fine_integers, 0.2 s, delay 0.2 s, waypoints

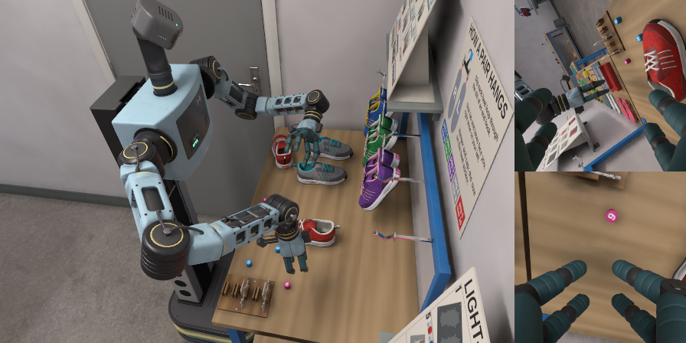R 454 -244 928, 16 -2 -99, -22 97 -5, 22, tips 19 -20 131, 19 19 131, -19 19 131, -19 -19 131. L 410 103 1026, -15 -91 -38, 47 27 -84, 88, tips 18 52 131, 19 -52 131, -19 -52 131, -19 52 131. Base. Camera 581 -820 1835, -25 70 -67, 97 23 -12
45383,-24429,92813,-3327,29691,-556,2222,1890,-1979,13062,1857,1863,13085,-1857,1898,13077,-1857,-1872,13062,41024,10299,102551,7260,23842,-16602,8800,1827,5218,13070,1857,-5202,13115,-1857,-5152,13090,-1857,5185,13128,0,0,0

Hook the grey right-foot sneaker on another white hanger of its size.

43834,-24870,92903,-6521,29380,-655,2461,1887,-2067,13083,1857,2069,13141,-1857,2141,13142,-1857,-2092,13117,41684,13104,101443,-657,27432,-16989,8789,1831,5170,13054,1857,-5174,13094,-1857,-5186,13085,-1857,5246,13107,9,-18,-6
